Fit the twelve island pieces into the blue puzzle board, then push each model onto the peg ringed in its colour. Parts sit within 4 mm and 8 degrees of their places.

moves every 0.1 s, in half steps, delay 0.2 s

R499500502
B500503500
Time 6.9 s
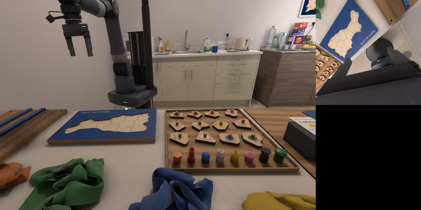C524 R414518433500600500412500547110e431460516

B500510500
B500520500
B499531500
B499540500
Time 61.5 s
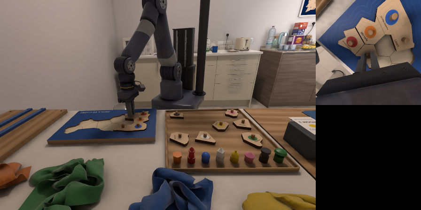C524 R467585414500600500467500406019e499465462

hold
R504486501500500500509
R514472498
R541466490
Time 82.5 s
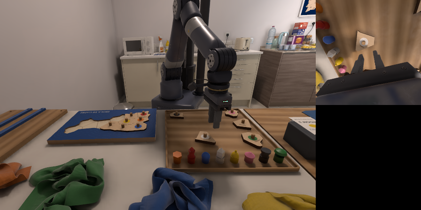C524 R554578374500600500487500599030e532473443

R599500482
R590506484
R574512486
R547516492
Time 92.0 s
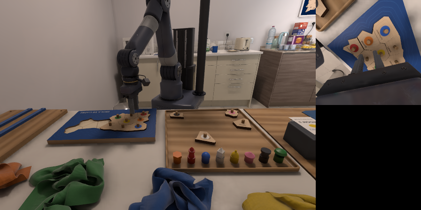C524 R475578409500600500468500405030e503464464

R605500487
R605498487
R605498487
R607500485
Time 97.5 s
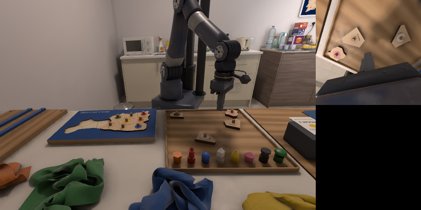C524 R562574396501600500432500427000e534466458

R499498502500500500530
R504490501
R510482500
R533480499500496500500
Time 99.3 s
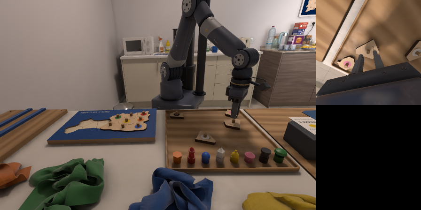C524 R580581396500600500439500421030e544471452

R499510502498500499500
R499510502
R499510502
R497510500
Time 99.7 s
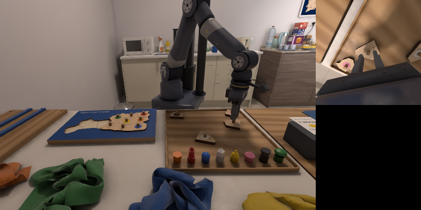C524 R580583396500600500439500421030e544471451

R497510500
R499510502
R499510502500500500493
R499510502
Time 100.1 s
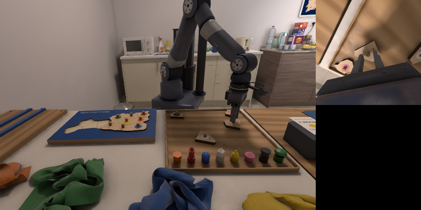C524 R580586396500600500439500421030e545472450

R499510502
hold
R500500500
R500498500500500500477
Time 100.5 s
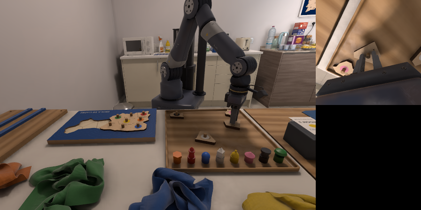C524 R580588396500600500439500421023e546473449

hold
hold
hold
hold
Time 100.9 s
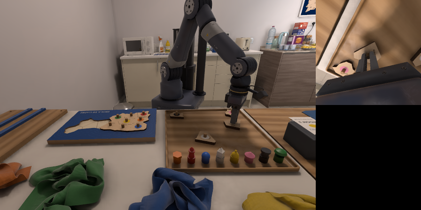C524 R580589396500600500439500421011e546473448

hold
R499484502
R494466501
R482444502500504500500
R463434503500510500500
R434448507500522500500
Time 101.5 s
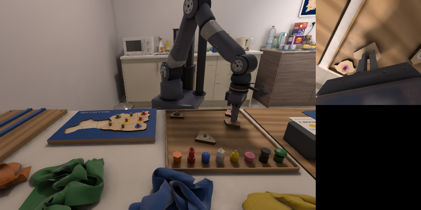C524 R580585396500600500439500421010e544472450

R407472507500538500500
R392488506500550500500
R391496508500554500500
R391500508500558500500
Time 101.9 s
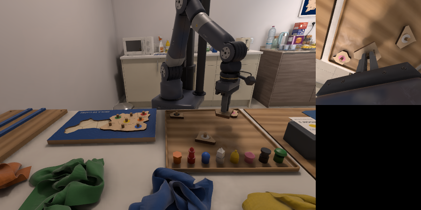C524 R566575396500600500426500433010e535466458

R388500508502560501500
R388500508502558501500
R389500507500558503500
R389498507499558502500
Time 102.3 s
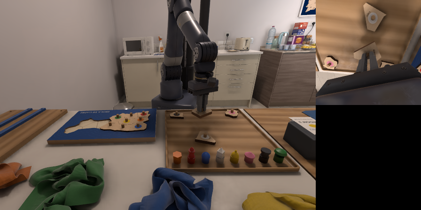C524 R542574397501600500405501470010e526463462

R391500508499558502500
R392500506500558503500
R389500507502558501500
R389500507500558500500
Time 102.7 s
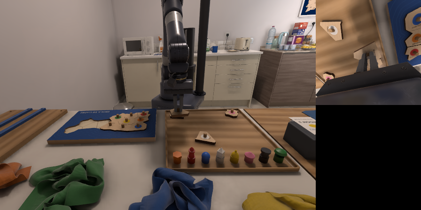C524 R518574398501600500401501514010e518462464

R389500507499558502500
R390500505500558503500
R389500504502558501500
R388500506502558501500
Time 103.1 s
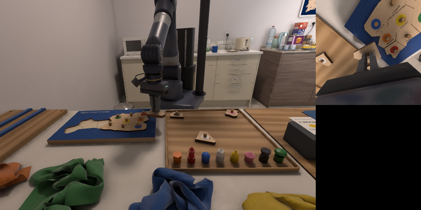C524 R494575399501600500417501555010e511463463

R389500507500558503500
R389500507499558502500
R389500507500558500500
R392500506502554501500
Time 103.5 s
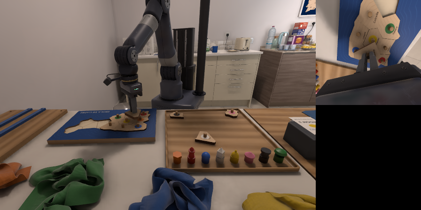C524 R470575400501600500449500586010e502466460

R397504507500548503500
R410516505499534502500
R430526504500518500500
R459526502500508500500
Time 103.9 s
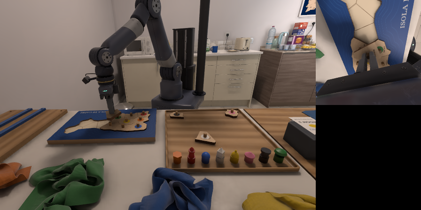C524 R446575401501600500488500599010e490470456

R483520503499502502500
R496512502
hold
hold
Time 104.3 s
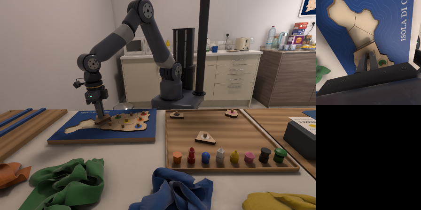C524 R436581402501600500497500600010e483475453

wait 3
R503500502
hold
R502498501
hold
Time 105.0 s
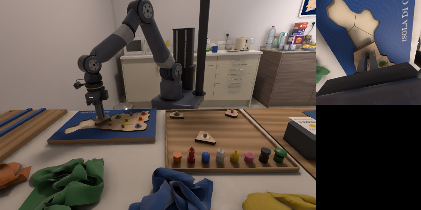C524 R436581402500600500496500600010e483475453

hold
R500500500
R500504500
R500508500
R500508503
R500510503
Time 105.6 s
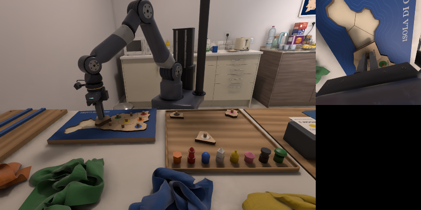C524 R436582401500600500496500600010e483475453

R502510501
R502510501
R502506501
R500504503
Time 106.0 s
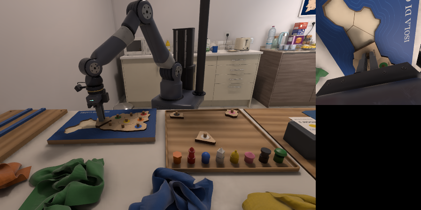C524 R436584402500600500496500600010e482476452

hold
R500502500500500500511
R500500500
hold
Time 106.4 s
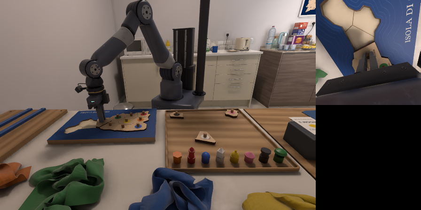C524 R436585402500600500496500600010e482476452

hold
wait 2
R505486503500500500509
R514472505
R540466509
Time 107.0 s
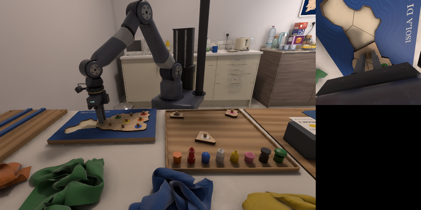C524 R436586402500600500496500600021e482476451

R569468513
R590478518
R598490521
R601496521500500500500
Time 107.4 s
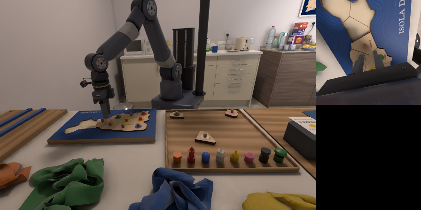C524 R444579403500600500496500600030e489471456

R601498521
R601500521
R601500521
R601500521
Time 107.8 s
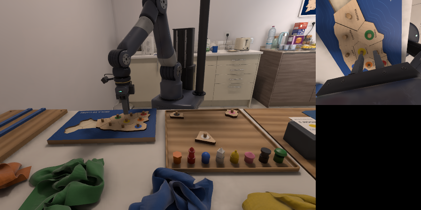C524 R466578408500600500496500600030e501465463

R602498519
R601498521
R601500521
R599500519
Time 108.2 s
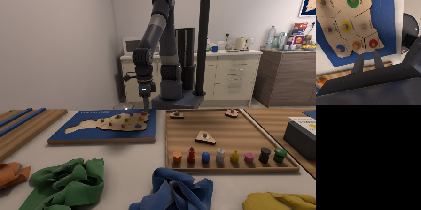C524 R489578413499600500496500600030e511461470

R598502518
R584506516
R565512512
R541516508
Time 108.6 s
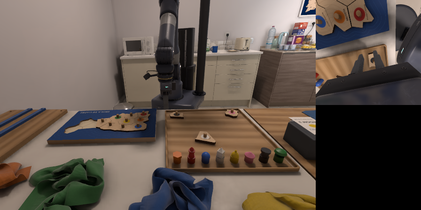C524 R511578417499600500496500600030e517460476

R520516502
R506510502
hold
hold
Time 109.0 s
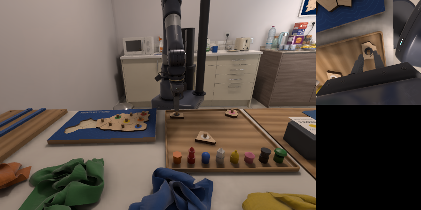C524 R521582419500600500496500600030e519460475

R500500500
hold
R500508500
R500518500
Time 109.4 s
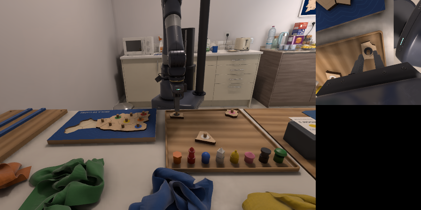C524 R521582419500600500496500600030e519460475

R500524500
R499524502500500500493
R499518502
R500512500
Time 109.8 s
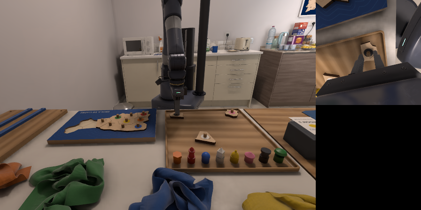C524 R521586419500600500496500600030e519460472

hold
hold
R499498502500500500477
hold
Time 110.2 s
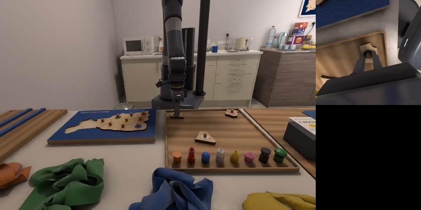C524 R521589419500600500496500600023e520461468

hold
hold
hold
hold
hold
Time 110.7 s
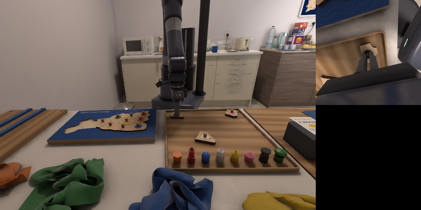C524 R521588419500600500496500600010e520461469

R497500500
hold
hold
R499500502
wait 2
R499486502
R493470500
R472452497500496500500
